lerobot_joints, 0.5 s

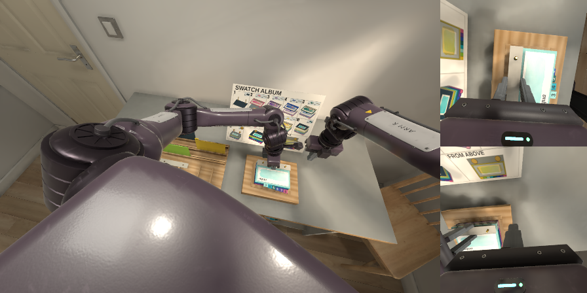R joints 92 1 -126 54 -61 21 121, 595 -58 153, 1 0 -100, 45 -89 0, 0. L joints 51 26 -69 80 -68 -28 63, 507 50 91, 11 -23 -97, -89 -45 0, 26. Torso joints 856. Base. Head 39 58. Camera 111 44 752, 41 33 -85, 62 -78 0
{"right_j1.pos": 92.0, "right_j2.pos": 1.4, "right_j3.pos": -125.8, "right_j4.pos": 53.7, "right_j5.pos": -60.7, "right_j6.pos": 21.3, "right_j7.pos": 120.8, "right_grip.pos": 0, "left_j1.pos": 51.1, "left_j2.pos": 26.3, "left_j3.pos": -68.7, "left_j4.pos": 79.7, "left_j5.pos": -68.2, "left_j6.pos": -28.3, "left_j7.pos": 63.5, "left_grip.pos": 24, "t1.pos": 856.1, "forward.pos": 0.0, "left.pos": 0.0, "turn_left.pos": 0.0, "pan.pos": 38.6, "tilt.pos": 58.1}

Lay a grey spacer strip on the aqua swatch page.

{"right_j1.pos": 92.0, "right_j2.pos": 1.4, "right_j3.pos": -125.7, "right_j4.pos": 53.7, "right_j5.pos": -60.7, "right_j6.pos": 21.3, "right_j7.pos": 120.8, "right_grip.pos": 0, "left_j1.pos": 50.8, "left_j2.pos": 26.3, "left_j3.pos": -68.8, "left_j4.pos": 79.6, "left_j5.pos": -67.7, "left_j6.pos": -28.3, "left_j7.pos": 63.1, "left_grip.pos": 37, "t1.pos": 856.1, "forward.pos": -0.1, "left.pos": 0.0, "turn_left.pos": 0.0, "pan.pos": 38.6, "tilt.pos": 58.1}
